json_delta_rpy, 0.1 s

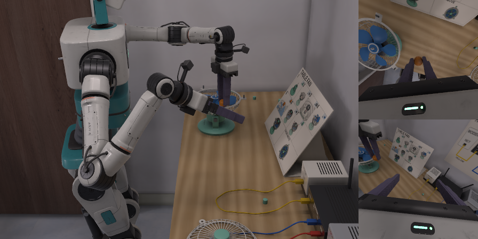R 432 -326 325, 77 31 -55, 42 -90 9, 128. L 498 -7 218, 0 -1 -100, 28 -96 0, 29. Base. Camera 166 -1497 917, 9 89 -45, 99 -13 -5

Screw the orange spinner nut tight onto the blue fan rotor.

{"left": {"position": {"x": 0.6, "y": 9.2, "z": -1.0}, "rotation": {"roll": 0.0, "pitch": 0.0, "yaw": 2.0}, "grip": 0.14}}
